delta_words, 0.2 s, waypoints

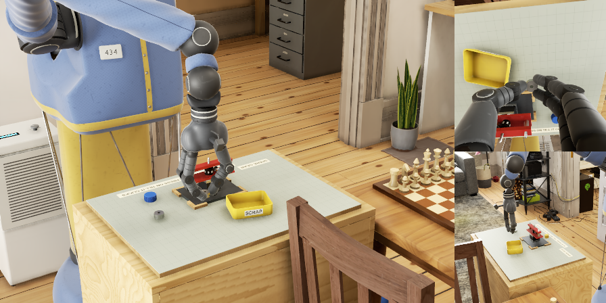R -62 807 1595, -1 100 0, -92 0 -40, 10, tips 0 -18 176, 15 14 178, -15 16 178. Camera 894, -1 41 91, 100 1 0

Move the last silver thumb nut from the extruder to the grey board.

R left 7 down 30 near 24 cw 13 close 10t500510496i500491497m500493498
